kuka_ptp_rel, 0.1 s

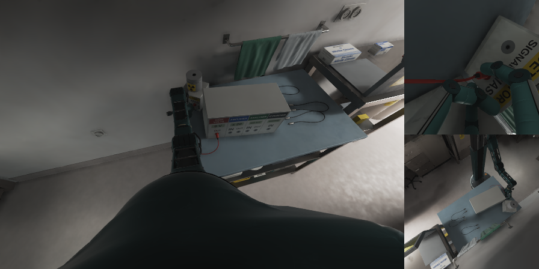R joints 2 42 54 -2 -93 34, 687 -86 55, 56 -41 -72, 58 -42 69, 35, tips 0 29 106, 21 12 153, -20 12 152. Torso joints 674. Base. Camera 96 -15 753, 50 -11 -86, -22 -98 0

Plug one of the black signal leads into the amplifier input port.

PTP_REL {A1 -0.22, A2 -0.61, A3 3.01, A4 -0.02, A5 -2.40, A6 0.12}
